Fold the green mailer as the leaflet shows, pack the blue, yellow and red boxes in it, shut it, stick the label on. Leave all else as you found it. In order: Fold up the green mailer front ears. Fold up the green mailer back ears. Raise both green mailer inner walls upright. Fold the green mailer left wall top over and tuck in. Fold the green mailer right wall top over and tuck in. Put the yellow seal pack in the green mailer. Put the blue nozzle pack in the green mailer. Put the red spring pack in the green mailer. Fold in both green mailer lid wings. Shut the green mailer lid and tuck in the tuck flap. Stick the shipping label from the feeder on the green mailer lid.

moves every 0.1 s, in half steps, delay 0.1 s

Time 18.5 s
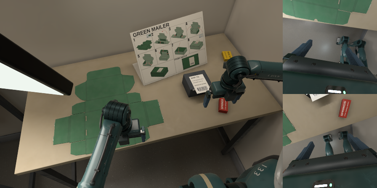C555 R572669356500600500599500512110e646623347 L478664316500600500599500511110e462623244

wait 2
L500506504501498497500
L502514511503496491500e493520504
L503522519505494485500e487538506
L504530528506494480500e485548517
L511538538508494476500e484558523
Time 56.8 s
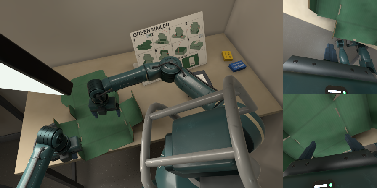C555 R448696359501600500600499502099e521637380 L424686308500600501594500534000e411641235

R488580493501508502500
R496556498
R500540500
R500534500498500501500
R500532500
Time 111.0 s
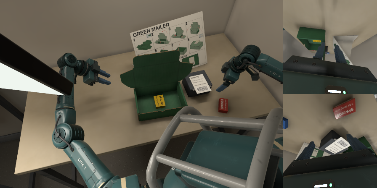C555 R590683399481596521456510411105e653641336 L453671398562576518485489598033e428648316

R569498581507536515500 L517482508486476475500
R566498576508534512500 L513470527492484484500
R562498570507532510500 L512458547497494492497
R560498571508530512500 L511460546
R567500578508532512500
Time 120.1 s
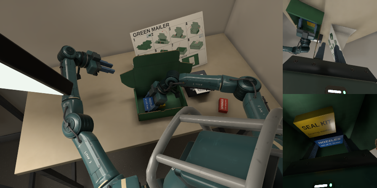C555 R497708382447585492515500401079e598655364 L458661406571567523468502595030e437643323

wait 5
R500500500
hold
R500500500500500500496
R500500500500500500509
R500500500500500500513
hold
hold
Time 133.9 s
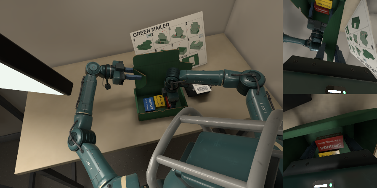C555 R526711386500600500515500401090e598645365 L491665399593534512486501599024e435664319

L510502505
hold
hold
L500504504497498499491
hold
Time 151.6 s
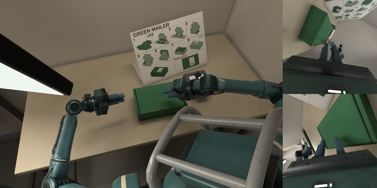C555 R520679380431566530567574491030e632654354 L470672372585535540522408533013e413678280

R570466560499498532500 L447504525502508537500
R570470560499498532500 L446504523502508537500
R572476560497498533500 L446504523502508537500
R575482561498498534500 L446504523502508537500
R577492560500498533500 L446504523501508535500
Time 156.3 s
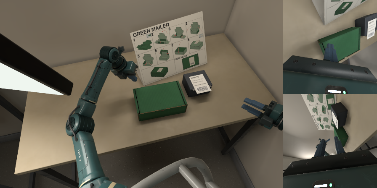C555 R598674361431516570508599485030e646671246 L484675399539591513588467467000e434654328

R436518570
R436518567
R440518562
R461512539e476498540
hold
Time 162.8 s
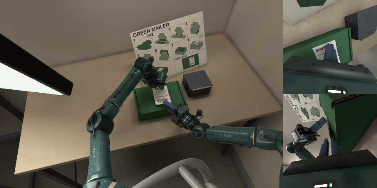C555 R519688372438516577507599484010e604636298 L517690396540591513588467465000e451662332

R538494473497500499500 L498508501
R561482491487500494500 L498492501
R584470508479500490506 L500480488
R596462512476500489500 L507480452
R598464511474500489514 L512496430
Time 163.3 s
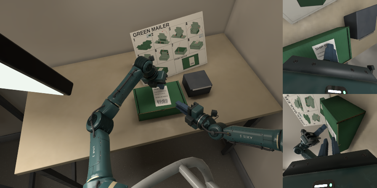C555 R534684369439527574511596474016e615628290 L517688394539591512588467466000e451661333

R596466512471500488500 L509522451
R597468513470500486515 L504534483
R598468515467498486500 L500526500
R587472513471498488500 L498508501
R552486507483500492500 L498492501
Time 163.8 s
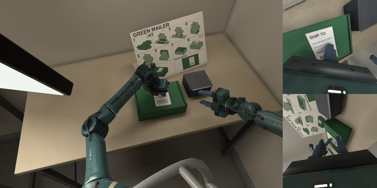C555 R560675372443552563521584450040e627619277 L519691386540591513588467466000e445665330

R516498502 L502478489
L508478454
L513496432
L509524451
L504534483
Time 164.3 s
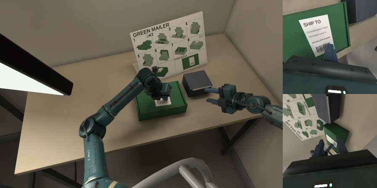C555 R564674372445557561523581446040e628618275 L521689376539591513588467466000e442666329

L500524500
L500506500e494496499
L500482500
L492458503498500501510
L474444507500500500508
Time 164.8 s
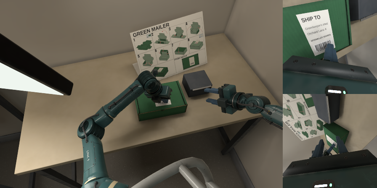C555 R564674372445557561523581446040e628618275 L521689376539591512588467466000e441667329

L448450512500500500517
L424458518
L412466522500500500519
L406468520
L406468520500500500514
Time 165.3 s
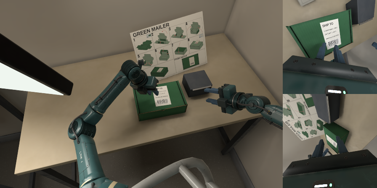C555 R564674372445557561523581446040e628618275 L504677380539591512588467466028e434661327

L406466520
L419470519
L453484512
hold
L500500500
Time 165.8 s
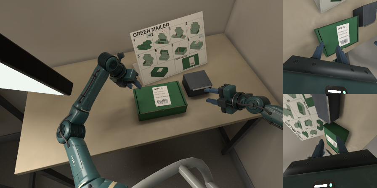C555 R564674372445557561523581446040e628618275 L485671384539591512588467466040e425657323

hold
hold
hold
hold
hold
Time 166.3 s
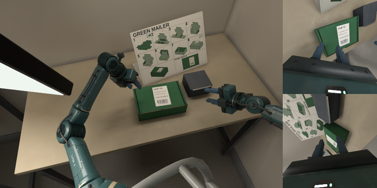C555 R564674372445557561523581446040e628618275 L485671384539591512588467466040e425657323

hold
hold
hold
hold
hold
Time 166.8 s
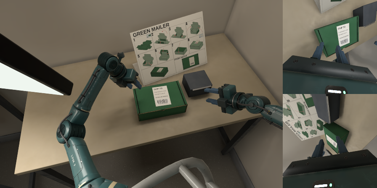C555 R564674372445557561523581446040e628618275 L485671384539591512588467466040e425657323

done
